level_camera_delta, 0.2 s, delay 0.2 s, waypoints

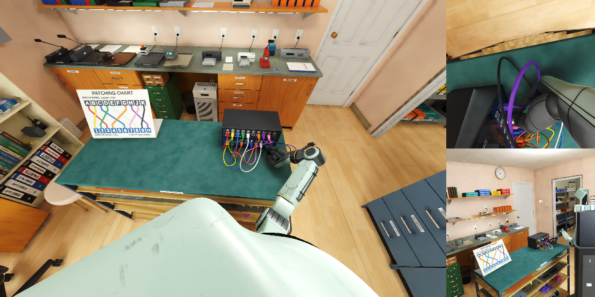R 261 687 529, -63 14 76, -4 98 -21, 0, tips 17 45 148, 21 70 151, 8 54 76, -13 52 67. Base. Head 59 52. Camera 1606, 0 79 62, 100 0 0

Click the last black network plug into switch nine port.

R497496480506500500501t505521492i504478491m500499501r500500500 B500500500
